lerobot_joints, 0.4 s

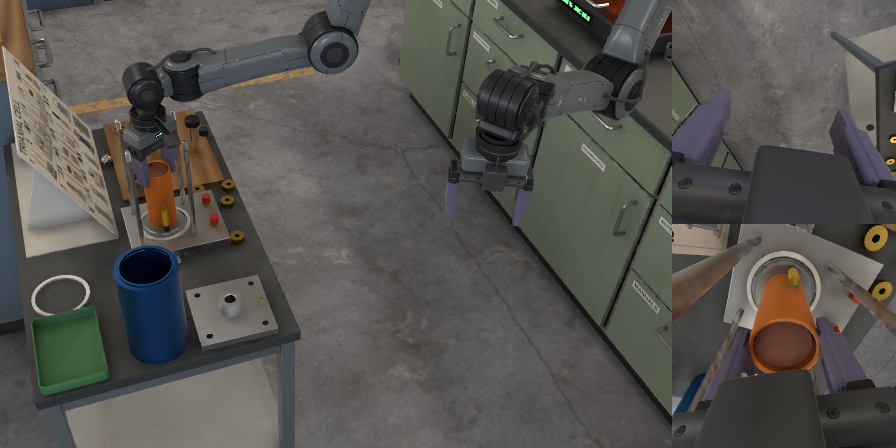R joints 3 12 71 73 -10 -86 61, 192 -681 168, 0 0 -100, -84 54 0, 58. L joints 24 -12 -38 89 13 -115 28, 460 -55 382, 0 0 -100, 0 -100 0, 94. Torso joints 634. Base. Camera 1417 -209 1191, -74 -6 -67, -11 99 4
{"right_j1.pos": 3.3, "right_j2.pos": 12.2, "right_j3.pos": 71.4, "right_j4.pos": 73.3, "right_j5.pos": -10.0, "right_j6.pos": -86.1, "right_j7.pos": 60.7, "right_grip.pos": 62, "left_j1.pos": 23.7, "left_j2.pos": -12.3, "left_j3.pos": -37.9, "left_j4.pos": 88.7, "left_j5.pos": 12.6, "left_j6.pos": -115.2, "left_j7.pos": 27.9, "left_grip.pos": 100, "t1.pos": 634.3, "forward.pos": 0.0, "left.pos": 0.0, "turn_left.pos": 0.0}

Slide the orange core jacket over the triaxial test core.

{"right_j1.pos": 3.3, "right_j2.pos": 12.3, "right_j3.pos": 71.2, "right_j4.pos": 72.3, "right_j5.pos": -9.8, "right_j6.pos": -85.0, "right_j7.pos": 60.7, "right_grip.pos": 73, "left_j1.pos": 23.7, "left_j2.pos": -12.3, "left_j3.pos": -37.9, "left_j4.pos": 88.8, "left_j5.pos": 12.6, "left_j6.pos": -115.3, "left_j7.pos": 27.9, "left_grip.pos": 100, "t1.pos": 634.3, "forward.pos": -0.1, "left.pos": 0.0, "turn_left.pos": 0.0}
